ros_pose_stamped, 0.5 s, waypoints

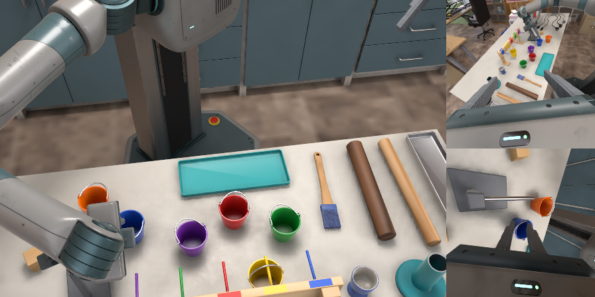R 391 -511 66, -44 32 -84, -68 49 55, 33. L 643 74 357, -6 -79 -61, -99 11 -4, 128. Camera 839 -663 881, -44 44 -79, 70 71 0
right_pose: {position: {x: 0.3914, y: -0.5106, z: 0.0657}, orientation: {x: 0.435, y: -0.854, z: -0.254, w: 0.127}}
right_gripper: {position: 0.0328}
left_pose: {position: {x: 0.6430, y: 0.0736, z: 0.3574}, orientation: {x: 0.592, y: -0.674, z: 0.307, w: 0.318}}
left_gripper: {position: 0.1280}

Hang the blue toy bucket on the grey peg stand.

right_pose: {position: {x: 0.3772, y: -0.5008, z: 0.0938}, orientation: {x: 0.440, y: -0.866, z: -0.211, w: 0.108}}
left_pose: {position: {x: 0.6433, y: 0.0735, z: 0.3572}, orientation: {x: 0.592, y: -0.674, z: 0.308, w: 0.318}}
